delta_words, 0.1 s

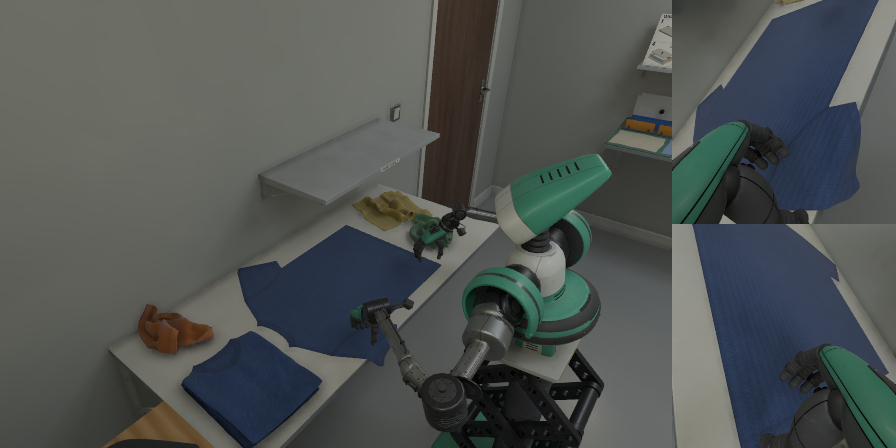R 350 1123 1540, 1 100 0, -100 1 -8, 60, tips 15 9 124, 21 84 126, 4 84 125, -12 85 122, -27 84 111. L 83 1076 1081, 1 100 0, 26 -1 -96, 60, tips 15 -9 124, 21 -84 126, 4 -84 125, -12 -85 122, -27 -83 111. Base. Camera 1170, -1 53 85, 100 2 0

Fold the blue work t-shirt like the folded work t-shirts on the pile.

R down 3 tipaway 0 open 1t500500500i500500500m500500500r500500500l499503499 L right 2 down 12 away 28 cw 5 open 1t500500500i500500500m500501500r500500500l499496499 B500500500
